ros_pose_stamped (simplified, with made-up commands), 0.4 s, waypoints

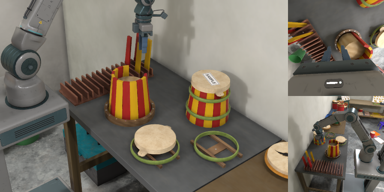R 574 -76 235, -9 -7 -99, -37 -92 10, 32. Camera -479 -1368 1071, 53 65 -54, 78 -63 1
pose: {position: {x: 0.5739, y: -0.0763, z: 0.2346}, orientation: {x: 0.979, y: -0.193, z: -0.039, w: 0.045}}
gripper: {position: 0.0319}

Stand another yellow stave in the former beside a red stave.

pose: {position: {x: 0.6175, y: -0.0185, z: 0.2335}, orientation: {x: 0.871, y: -0.489, z: -0.050, w: 0.028}}
